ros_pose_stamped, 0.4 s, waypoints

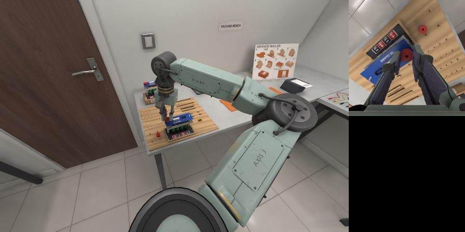R 635 69 125, 1 0 -100, 24 97 0, 21. Base. Head 4 44. Camera 238 6 518, 72 5 -70, 7 -100 0
pose: {position: {x: 0.6355, y: 0.0686, z: 0.1254}, orientation: {x: 0.121, y: 0.993, z: 0.000, w: 0.003}}
gripper: {position: 0.0213}
base: {forward: 0.0000, left: 0.0000, turn_left: 0.000}
head: {pan: 0.075, tilt: 0.770}

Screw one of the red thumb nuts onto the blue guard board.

pose: {position: {x: 0.6354, y: 0.0685, z: 0.1158}, orientation: {x: 0.121, y: 0.993, z: -0.001, w: -0.002}}
gripper: {position: 0.0130}
base: {forward: 0.0000, left: 0.0001, turn_left: 0.000}
head: {pan: 0.072, tilt: 0.770}
